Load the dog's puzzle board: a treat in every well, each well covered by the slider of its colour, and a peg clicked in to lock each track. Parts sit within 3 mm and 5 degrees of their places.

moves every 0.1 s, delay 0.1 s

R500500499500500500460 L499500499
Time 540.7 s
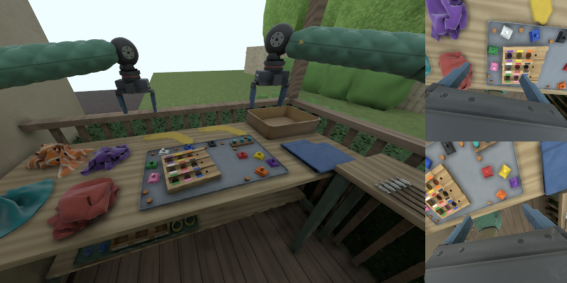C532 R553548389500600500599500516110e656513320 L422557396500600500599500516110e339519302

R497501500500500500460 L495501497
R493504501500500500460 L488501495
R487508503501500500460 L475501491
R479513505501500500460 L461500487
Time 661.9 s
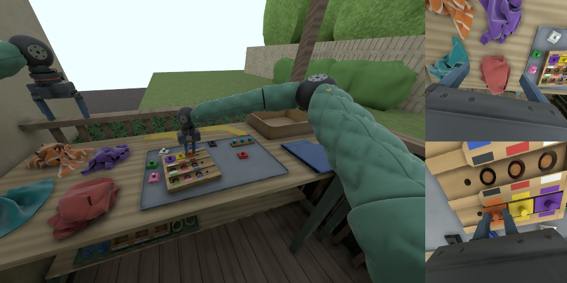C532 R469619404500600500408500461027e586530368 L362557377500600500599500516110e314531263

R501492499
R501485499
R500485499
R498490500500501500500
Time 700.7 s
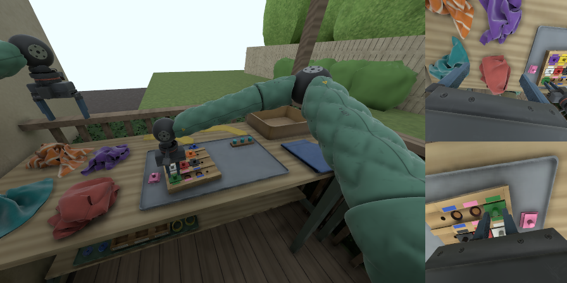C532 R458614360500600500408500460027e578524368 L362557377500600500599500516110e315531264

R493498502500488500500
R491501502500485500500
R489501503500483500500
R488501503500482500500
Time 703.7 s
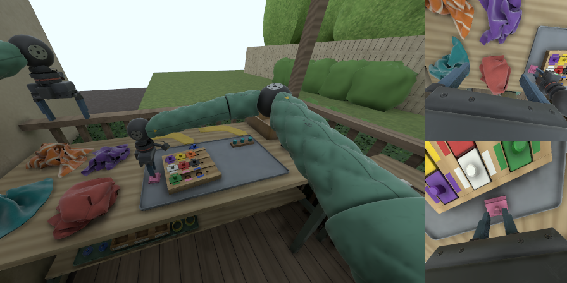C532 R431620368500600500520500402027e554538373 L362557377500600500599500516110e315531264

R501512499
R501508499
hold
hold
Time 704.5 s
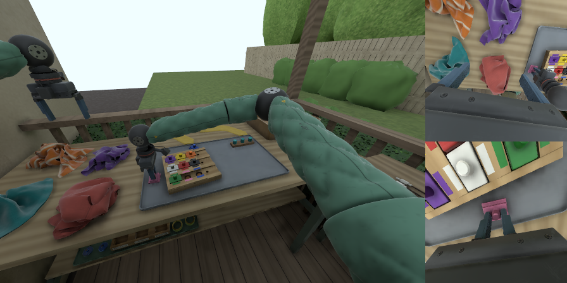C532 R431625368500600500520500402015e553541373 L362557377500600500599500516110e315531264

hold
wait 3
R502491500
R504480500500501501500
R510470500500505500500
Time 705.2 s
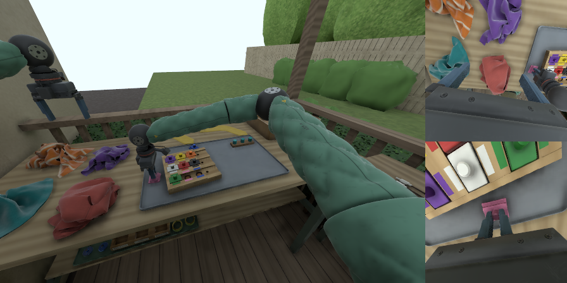C532 R431625368500600500520500402014e554540373 L362557377500600500599500516110e315531264

R517466501500509500500e514478496
R524473502500514500500
R529486503499517500500
R532495504499518500500
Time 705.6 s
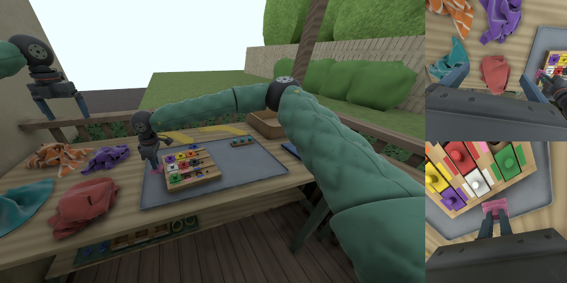C532 R437610369500600500507500400014e561532371 L362556377500600500599500516110e315531264

R533499504500519500500
R532501503500518500500
R532500503500518500500
R532500503500519500500
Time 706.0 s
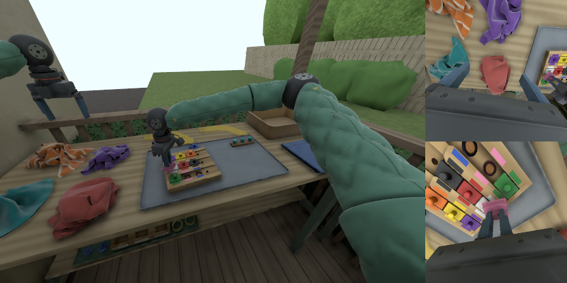C532 R451609371499600500479500402014e575530370 L362557377500600500599500516110e315531264

R532500503500519499500e526496495
R532501504500518499500e526495494
R532501503500518500500e527497493
R534501503500519500500e529499492
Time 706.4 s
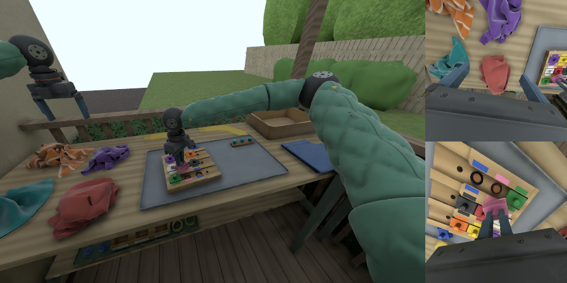C532 R465609373500600500452500412014e588528367 L362557377500600500599500516110e314531263

R533500503500519500500e528499492
R532500504500518500500e526500492
R532500504500518500500e527500491
R532501504500518500500e527500490
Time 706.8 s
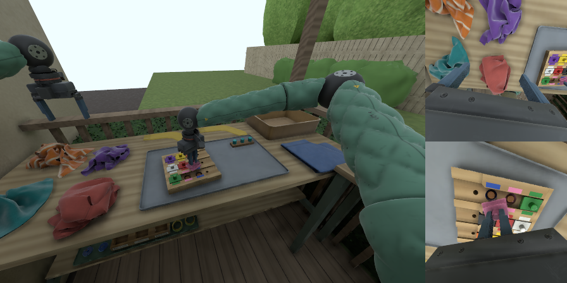C532 R479610374500600500429500429014e601527363 L362557377500600500599500516110e314531263

R532504503500518500500e525502490
R531510503500517500500e524506491
R527515502500515500500e519508493
R519515501500511500500
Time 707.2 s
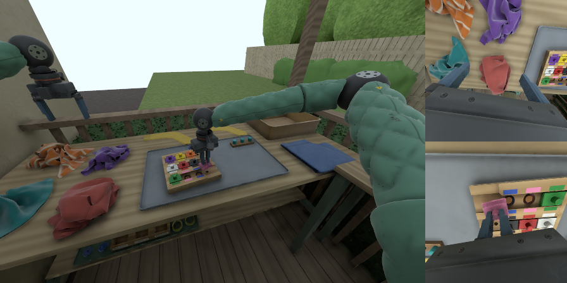C532 R492611376499600500413500451014e614528358 L362557377500600500599500516110e314531264

R512511501500507499500
R506506500
hold
hold
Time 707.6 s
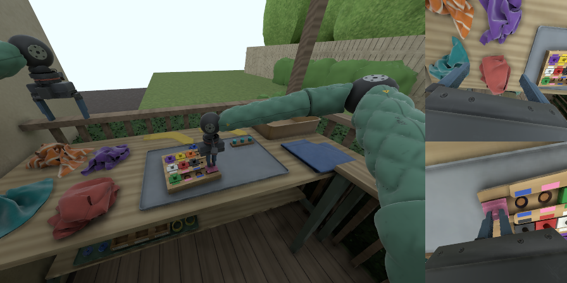C532 R498616377500600500408500462014e618529357 L361557377500600500599500516110e314531263

R501500500500500501500
hold
hold
hold
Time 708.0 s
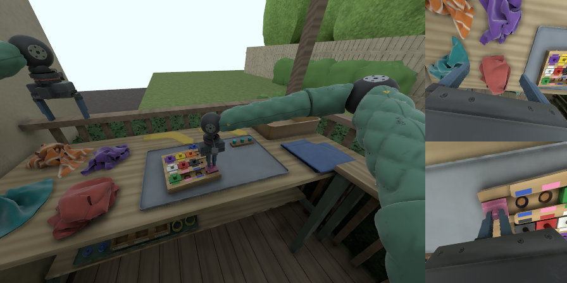C532 R498616377500600500408500462014e618530357 L361557377500600500599500516110e314531264

R500503499
R500507499
R501508500
R501507500
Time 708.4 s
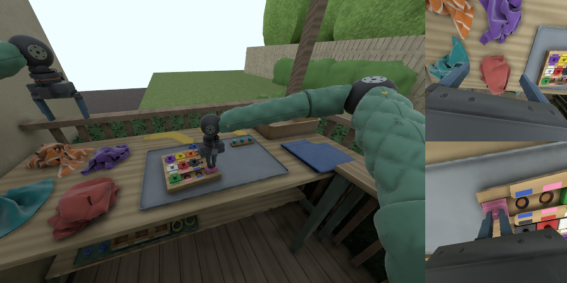C532 R498618377500600500408500462014e618530357 L361557377500600500599500516110e314531264

hold
R501502499
hold
hold
R494501496500500500513
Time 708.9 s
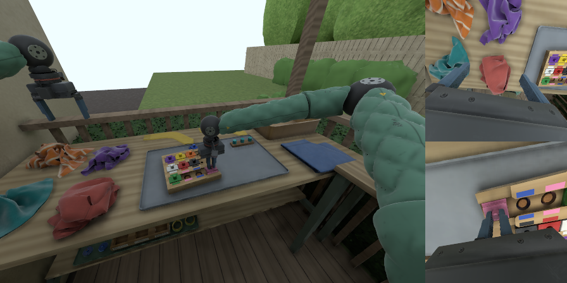C532 R498619377500600500408500462014e618531358 L361557377500600500599500516110e314531264

R486501493
R476501489e474497511
R468500486e468496513
R464500484e463499514
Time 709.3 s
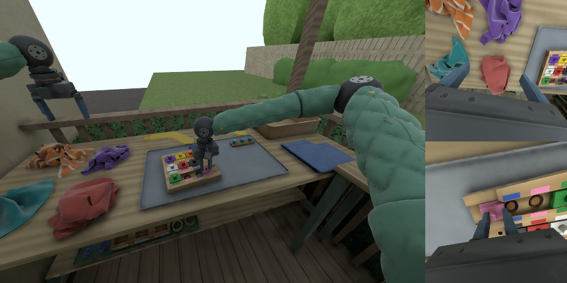C532 R489620374500600500408500462027e612531360 L361557377500600500599500516110e314531263

R465500484e462500513
R468500485e465500511
R471500486e469500509
R480500490
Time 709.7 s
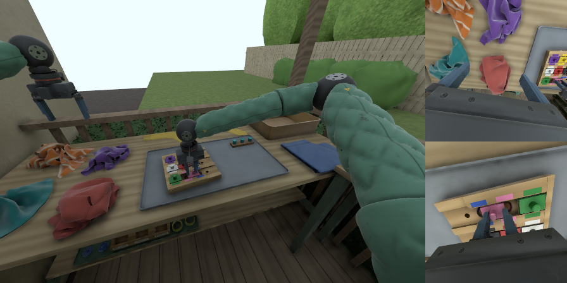C532 R474620367500600500408500462027e597529365 L362557377500600500599500516110e314531263

R488500494
R495500497
hold
R503500500
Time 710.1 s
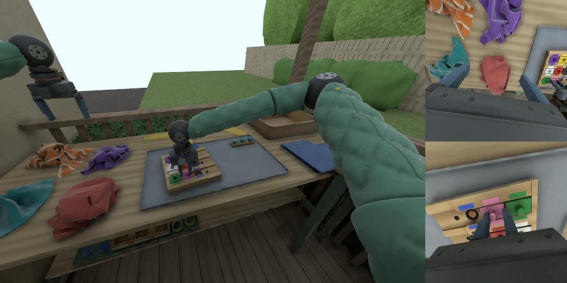C532 R469619365500600500408500462027e590529367 L362557377500600500599500516110e315531264

R505501501
hold
hold
R501500499
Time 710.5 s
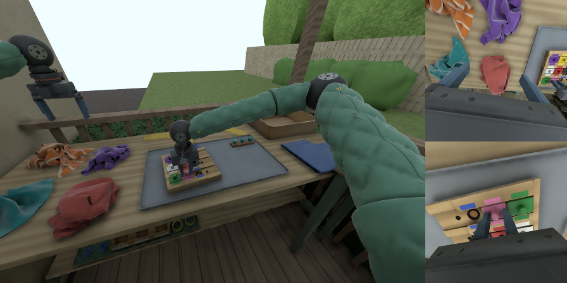C532 R470619366500600500408500462027e591529367 L362557377500600500599500516110e314531264

hold
R501499499
R501492500
R501485500
R502485500
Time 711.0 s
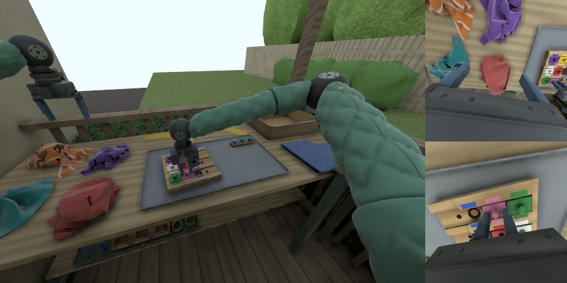C532 R470617366500600500408500462027e591529367 L362557377500600500599500516110e314531263

R502491501500501500500
R501496508500505500500
R500499515500509500500
R501500523500513500500e497500501
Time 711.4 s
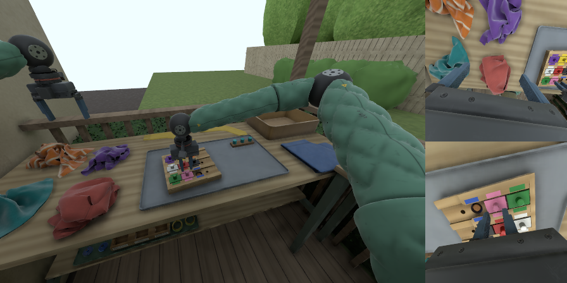C532 R470613369500600500406500467027e592527366 L362557377500600500599500516110e314531264

R501501529500516500500e496500501
R501500533500518500500
R502500533500518500500
R502500533501518500500
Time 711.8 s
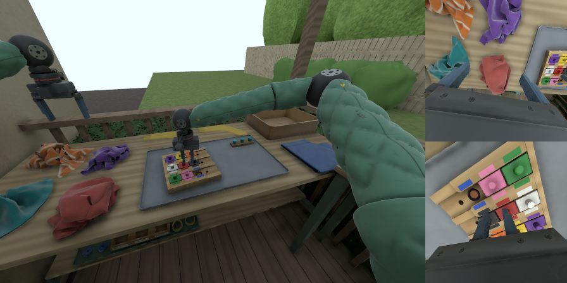C532 R470613382500600499400500491027e592526366 L362557377500600500599500516110e314531264

R501501532501518500500
R501500533500518500500
R502500534500519500500e491502503
R502501533501518500500e490502503
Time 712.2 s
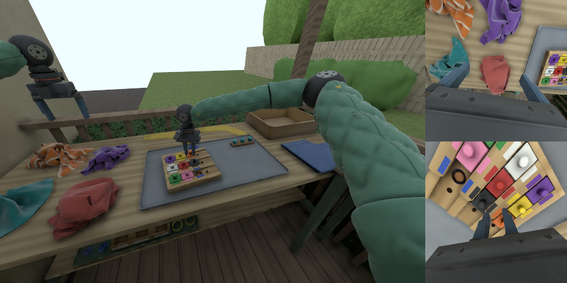C532 R471613397500600499402500519027e590528367 L362557377500600500599500516110e314531263

R501500532501518500500e489503503
R501501533500519500500e488504503
R501500533500518500500
R502500534501518500500
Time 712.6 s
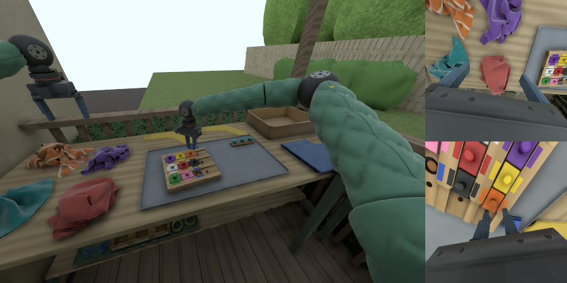C532 R471613412500600499411501546027e586528368 L362557377500600500599500516110e314531263

R501502532501518500500
R501507530501517500500
R502512527501515500500
R501512519500510501500
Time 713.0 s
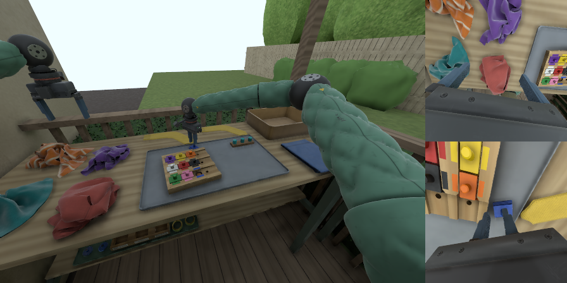C532 R471615426500600500426500567027e581530369 L362557377500600500599500516110e315531263

R501510511500506501500
R502505504501503500500
hold
R501500499
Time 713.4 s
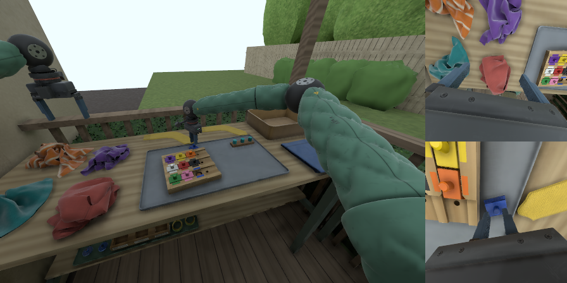C532 R471618430500600500432500574027e578533370 L362557376500600500599500516110e314531263

hold
hold
R500506500
R500512500
R501515499
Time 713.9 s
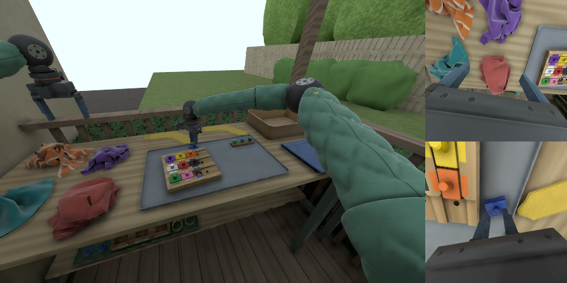C532 R471619430500600500432500573027e578534370 L362557377500600500599500516110e314531263

R501513499
R501508499
hold
hold
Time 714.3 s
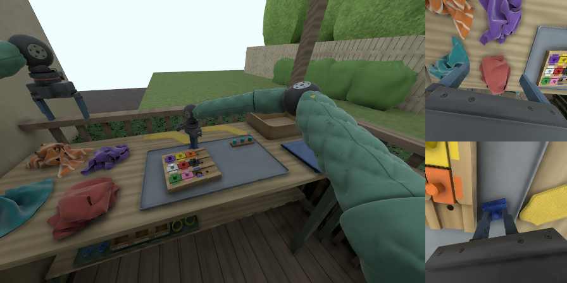C532 R471625430500600500432500573027e578536371 L362557376500600500599500516110e314531263

R501500499500500500473
hold
hold
hold
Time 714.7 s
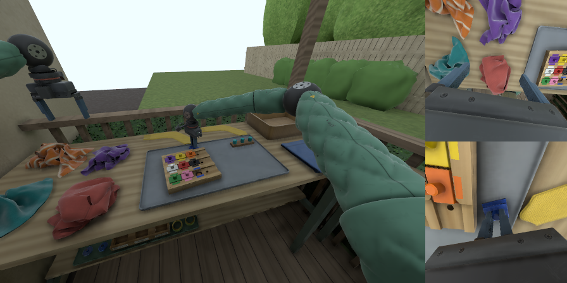C532 R471625430500600500432500573014e578536371 L362557376500600500599500516110e315531263

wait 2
R501491499
R501480499500499500500
R503473496500497500500
R505474491500495500500e504487497
